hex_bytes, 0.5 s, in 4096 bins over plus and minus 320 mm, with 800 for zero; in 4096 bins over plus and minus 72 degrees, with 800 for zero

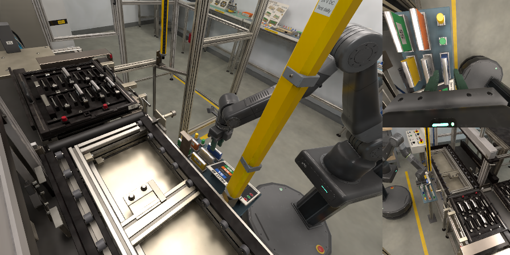R 198 619 577, 0 100 0, 76 0 65, 36. Base. Camera 686, 9 67 74, 99 -13 0

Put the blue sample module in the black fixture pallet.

8007FA87D7FC7FD801FFF800800800
